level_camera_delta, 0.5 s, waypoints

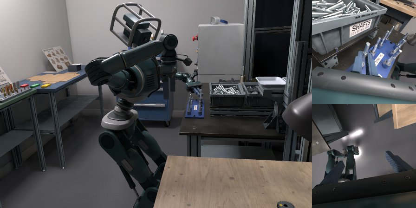R 45 312 1135, 0 100 0, -27 0 -96, 110. L 280 530 1843, 36 40 -85, -92 0 -39, 10. Base. Camera 1410, -1 30 95, 100 4 0

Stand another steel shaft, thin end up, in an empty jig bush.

R500500500 L499511500500500501490 B500500500
